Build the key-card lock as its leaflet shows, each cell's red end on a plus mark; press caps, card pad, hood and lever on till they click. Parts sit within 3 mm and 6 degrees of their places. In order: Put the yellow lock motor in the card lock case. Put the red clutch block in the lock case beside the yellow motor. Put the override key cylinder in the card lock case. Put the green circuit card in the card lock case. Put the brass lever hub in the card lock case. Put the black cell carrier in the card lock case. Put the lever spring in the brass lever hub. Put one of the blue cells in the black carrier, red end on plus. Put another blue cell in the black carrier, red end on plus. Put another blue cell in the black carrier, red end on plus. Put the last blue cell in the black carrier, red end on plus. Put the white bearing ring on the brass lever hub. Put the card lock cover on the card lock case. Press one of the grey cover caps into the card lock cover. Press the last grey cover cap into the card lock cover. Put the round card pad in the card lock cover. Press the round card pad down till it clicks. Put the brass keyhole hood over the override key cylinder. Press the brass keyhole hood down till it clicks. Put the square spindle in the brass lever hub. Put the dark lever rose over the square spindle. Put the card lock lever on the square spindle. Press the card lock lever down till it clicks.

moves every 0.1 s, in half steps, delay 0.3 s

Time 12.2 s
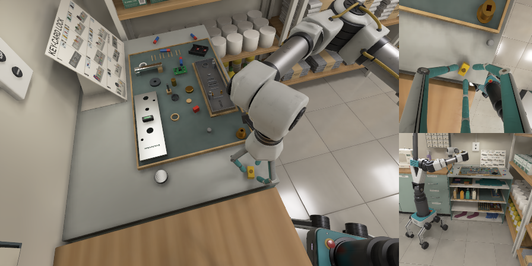C557 R536647308501600500600499495042t500473700i524514700m476514700e590579378

Rt500504500i497498500m503498500
Rt500506500i495497500m505497500
Rt500506500
Rt500506500i495497500m505497500
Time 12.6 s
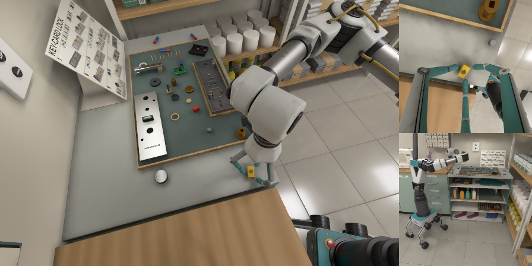C557 R536650308500600500600500495042t500473700i524514700m476514700e590580378

Rt500506500i495497500m505497500
Rt500501500i495497500m505497500
Rt500504498i496497498m504497498
Rt500509496i493494496m507494496
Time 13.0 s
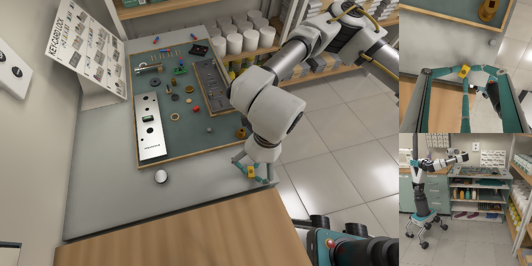C557 R536650308500600500600500495029t500480700i518511700m482511700e590580378

Rt500510497i495495497m505495497
R503490497i496494498m504495498
R503482497i497493499m502494499
R503470497i498493499m501494499
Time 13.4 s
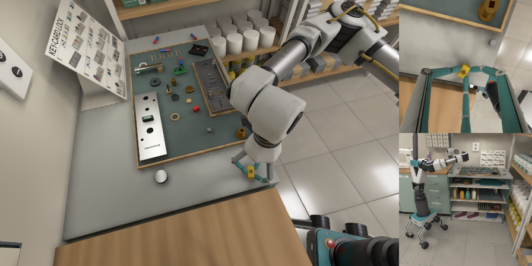C557 R536650308500600500600500495022t500481699i514510698m487509698e590580378

R500468497
R500474497e506484500
Re504492501
Ri499493499m500493500
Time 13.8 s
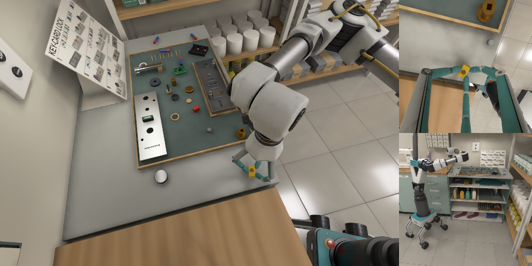C557 R536646308500600500600500495021t500481699i513509699m487509698e590580378

hold
hold
R501482501
R499464510501504501500
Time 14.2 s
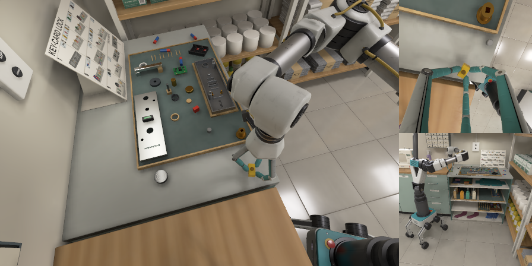C557 R536644308500600500600500495022t500481699i513509699m487509699e590577378

R492444531501512501500
R483436554501522501500
R478444579500530500500
R474460595500536500500
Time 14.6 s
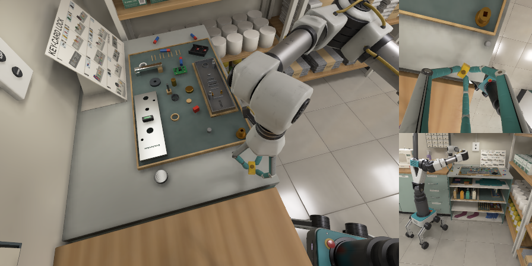C557 R535642309500600500600500494022t500480700i513509699m487509699e591577378

R470476605500540500500
R470486608501542501500e533504521
R470494608501542501500e531506520
R470496608503542503500e528504517
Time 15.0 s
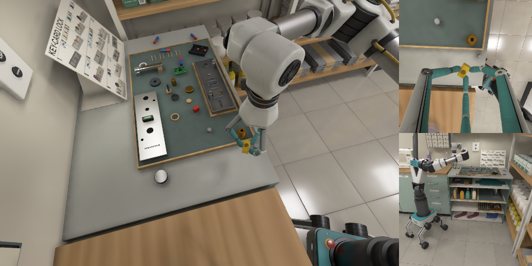C557 R531632324500600500597500475022t500480700i513509699m487509699e596575381

R470498608501542501500
R468498606501542501500
R470496608501542501500
R470498608503542500500
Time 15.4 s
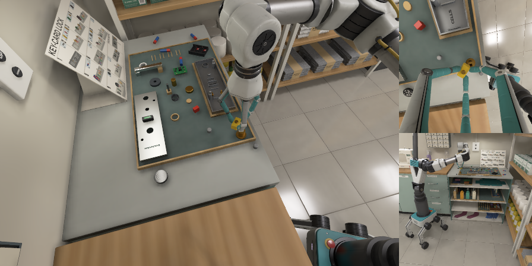C557 R525631344499600500587501450022t500480700i513509699m487509699e602576385

R470498608501542501500
R468498606503542503500
R470498608503542503500
R470500608503542503500
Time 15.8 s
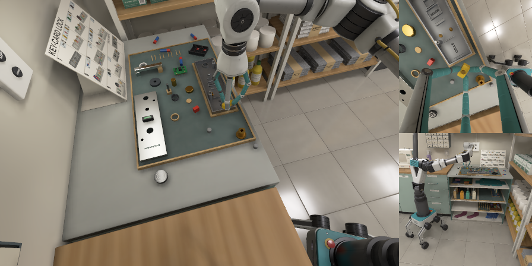C557 R519631364500600500571500429022t500480700i513509699m487509699e604577386

R468506606501542501500
R468514604501540501500
R474530595503536503500
R478544582504532501500
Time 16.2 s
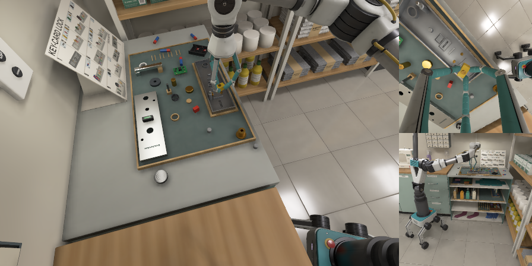C557 R513632384499600500550501413022t500480700i513509699m487509699e602578386

R486550554504522501500
R493544527501512501500
R499528507501504501500
hold
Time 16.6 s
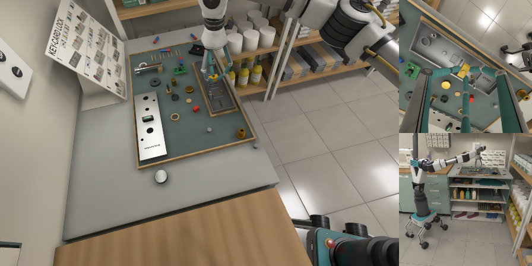C557 R508638401499600501529501404022t500480700i513509699m487509699e597580383

hold
hold
hold
hold
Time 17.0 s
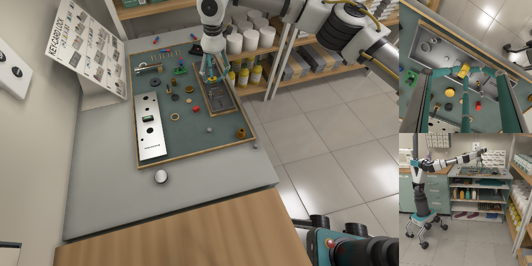C557 R507643404499600502526502403022t500480700i513509699m487509699e595583383

R504498496500498503500
R504500496
R504500496
R503502497
R501504496
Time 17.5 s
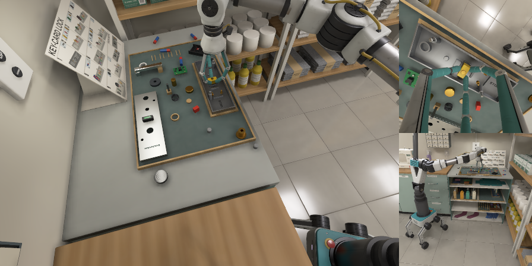C557 R507643404498600502527502404022t500480700i513509699m487509699e596583383

hold
R503502497
hold
hold
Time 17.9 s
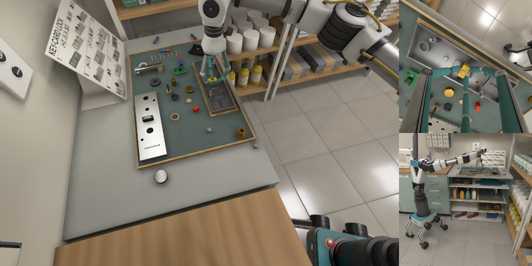C557 R507644404497600502527502404022t500480700i513509699m487509699e597583384

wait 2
R503498497501500501500
R504498496503500503500t500508498i500495499m500495499
R503498497t500503500i500498500m500498500
R503498497t500499500i501500500m499500500e499500499
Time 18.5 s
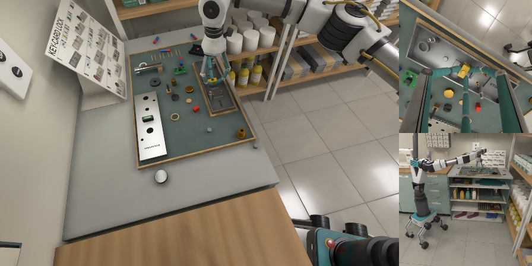C557 R507645404497600502527502404022t500480700i513509699m487509699e597584384

Rt500499500i501501500m499501500e496496496
Rt500498499i502501500m498501500
Rt500498500i503501500m497501500
Rt500495500i506502500m493503500
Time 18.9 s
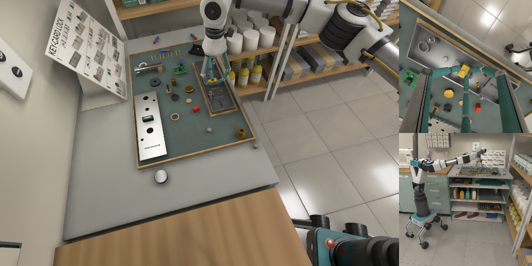C557 R507645404496600503527504404024t500479700i514510699m487509699e598584385

Rt500497500i506502500
Rm495502500
hold
hold
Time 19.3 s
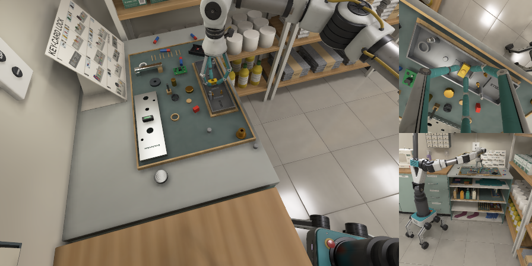C557 R507645404496600503527504404033t500475700i518512699m481512699e598583385

hold
R501480496
R499460493500498500500
R490438476500492500500
R478428456501486499500i501500501
R464438431500476497500
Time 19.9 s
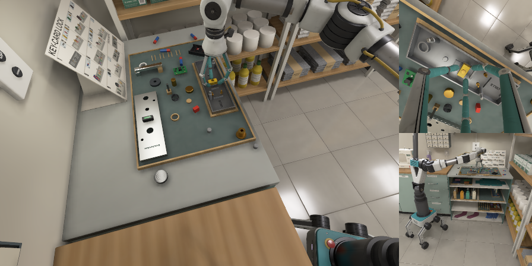C557 R508645404496600503527504404038t500474700i521513699m478513699e598582385

R453458411499468496500
R444482400499464496500
R441500397499462496500
R447522403499464496500
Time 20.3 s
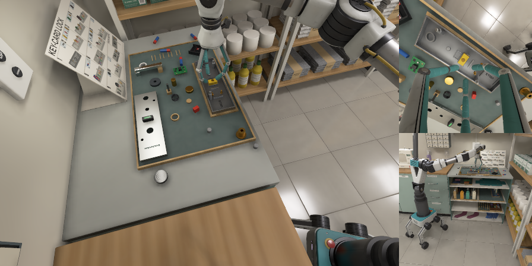C557 R504634397497600502534503406038t500474700i522513700m478513699e593578380

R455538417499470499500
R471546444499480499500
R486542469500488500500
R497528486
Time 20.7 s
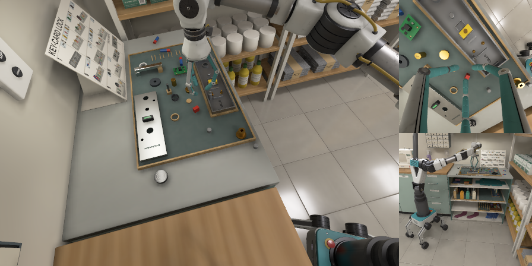C557 R494633380499600501555501416039t500474700i522513700m478513699e582577371

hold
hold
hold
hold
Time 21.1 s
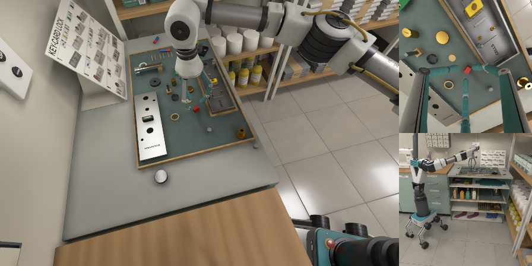C557 R489641372500600501563500422039t500474700i522513700m478513699e579580369

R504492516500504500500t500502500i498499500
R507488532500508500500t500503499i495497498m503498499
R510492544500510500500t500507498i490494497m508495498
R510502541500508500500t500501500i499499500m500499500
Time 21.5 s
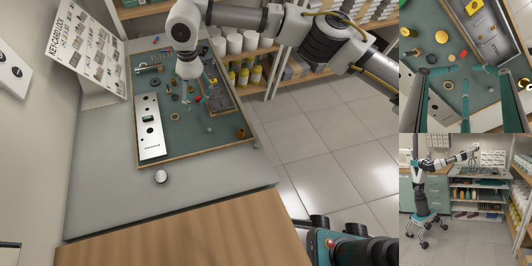C557 R489641372500600501563500422039t500474700i522513700m478513699e579581369

R507504527500506500500t500498501i504502501m498501501
R504502513
hold
hold
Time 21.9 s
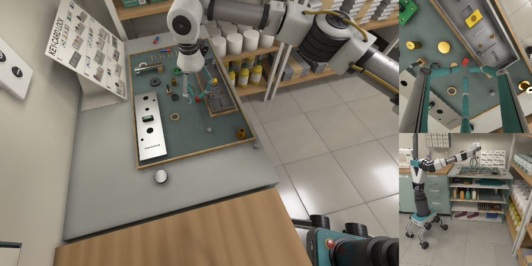C557 R490641379500600500559500419025t500480698i515509698m483510698e579581370

hold
R503488497500480500500t500498500i501501500m498501500
R504482496500460500500
R504478496500438500500
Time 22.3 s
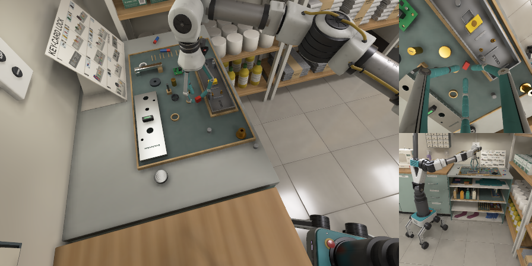C557 R491641381500600500558500418034t500477699i521512699m480512699e579581370

R506484497500426500500
R504488499500424500500
R504492499500432500500
R504494499501440501500
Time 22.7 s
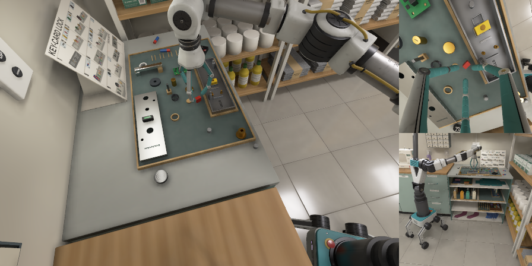C557 R491639381500600500577500436038t500475699i521512699m478513699e579580370

R504494499501446501500
R504494499500450500500
R504496496500452500500
R504496496500454500500
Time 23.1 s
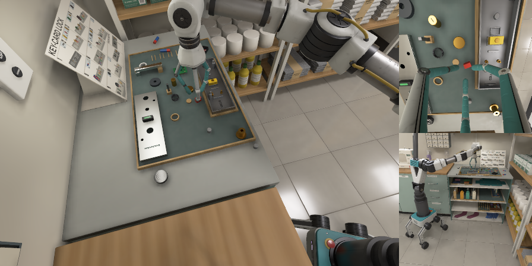C557 R491638381500600500596500474038t500475699i521513699m478513699e579580370

R504496499500456500500
R504496499500458500500
R503496497500458500500
R504498496500458500500
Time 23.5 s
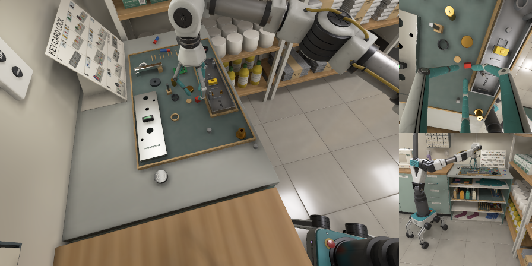C557 R491638381500600500600500503038t500475699i521513699m478513699e580580370

R504496499500458500500
R504498499500456500500
R504496499500454500500
R504496496500452500500
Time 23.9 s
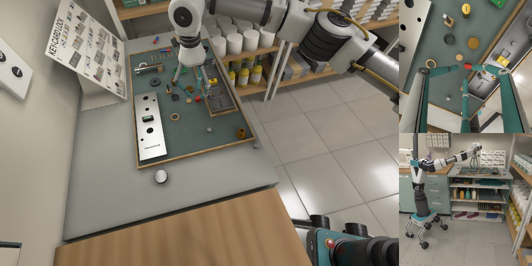C557 R492638382500600500596500530038t500475699i521513699m478513699e580580370

R504496496500450500500
R503496497500452500500
R504498499500454500500
R504498499500456500500
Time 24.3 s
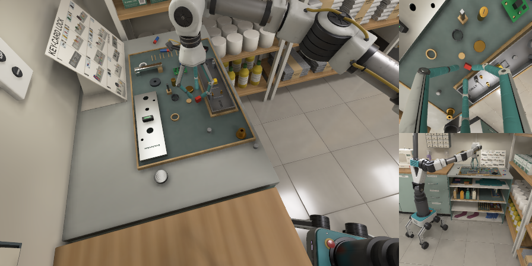C557 R492638382500600500583500556038t500475699i521513699m478513699e580580370

R506498497500458500500
R504498499500458500500
R503498497501458501500
R503498497501458501500
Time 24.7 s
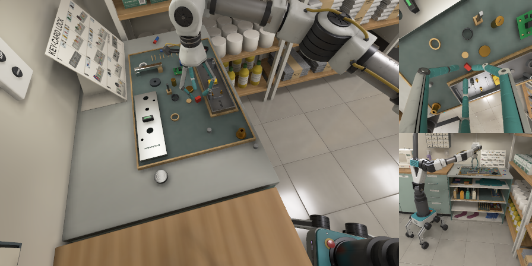C557 R492638382500600500563500577038t500475699i521513699m478513699e580581370

R504496496500458500500
R504496499500456500500
R504498499500454500500
R504500499500452500500
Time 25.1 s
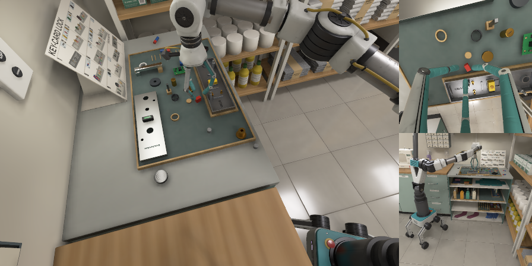C557 R492638382500600500541500591038t500475699i521513699m478513699e580581371

R504500499500450500500
R504500496500446500500e496500496
R504500496500440500500
R506502497500430500500
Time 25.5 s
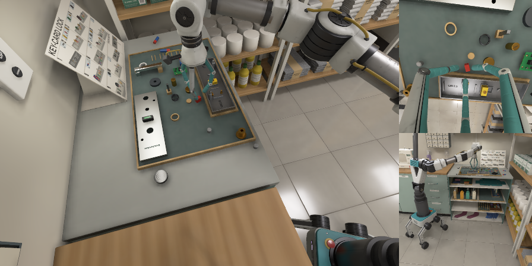C557 R493638382500600500513500599038t500475699i521513699m478513699e581581371

R504506499500422500500
R504512499500426500500
R503514497500440500500
R503510497500462500500
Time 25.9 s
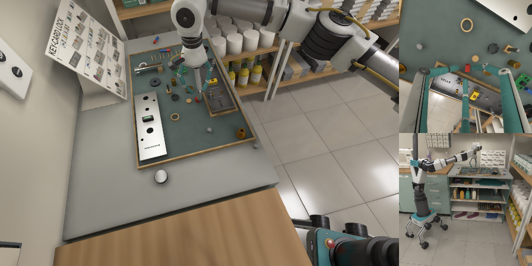C557 R493639382500600500474500597038t500475699i521513699m478513699e581581371

hold
hold
hold
hold
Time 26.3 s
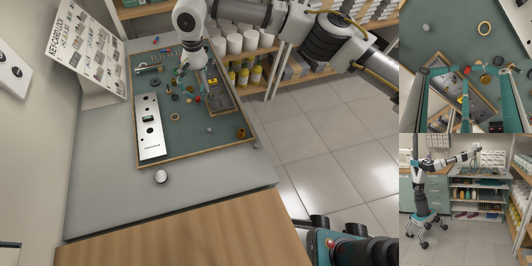C557 R493641382500600500443500582038t500475699i521513699m478513699e581582372

hold
R503510497500502500500
R504520496500504500500
R504526496
R503520497
R501510496
